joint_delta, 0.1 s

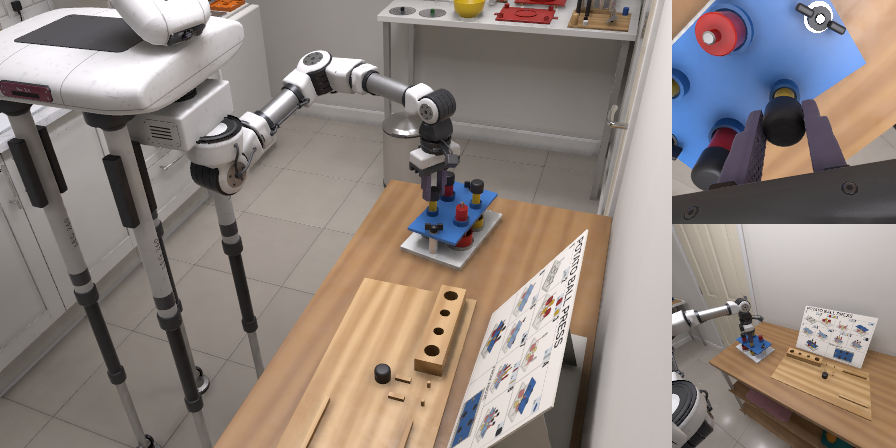R joints -76 108 87 102 72 90 11, 694 195 137, 0 1 -100, -61 -80 0, 30. Torso joints 608. Base. Camera 1005 -1051 967, -34 74 -58, 92 38 -6

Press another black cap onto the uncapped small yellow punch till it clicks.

R501491511504510491498490 B500500500
